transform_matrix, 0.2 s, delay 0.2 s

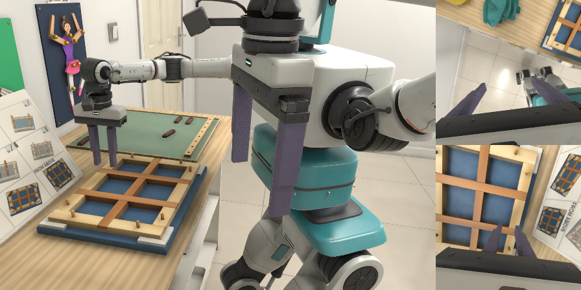R 525 -228 85, 1 0 -100, 91 -41 1, 36. L 300 322 313, 0 0 -100, 0 -100 0, 128. Base. Camera 467 687 537, -26 -87 -41, -96 28 3
right matrix: 0.407 0.913 0.011 0.525 0.913 -0.407 0.000 -0.228 0.004 0.010 -1.000 0.085; gripper: 0.036
left matrix: 1.000 0.002 0.001 0.300 0.002 -1.000 -0.002 0.322 0.001 0.002 -1.000 0.313; gripper: 0.128
base: 0.000 0.000 0.000

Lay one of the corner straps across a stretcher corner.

right matrix: 0.415 0.910 0.003 0.473 0.910 -0.415 0.000 -0.316 0.001 0.002 -1.000 0.084
left matrix: 1.000 0.002 0.001 0.300 0.002 -1.000 0.000 0.322 0.001 0.000 -1.000 0.313
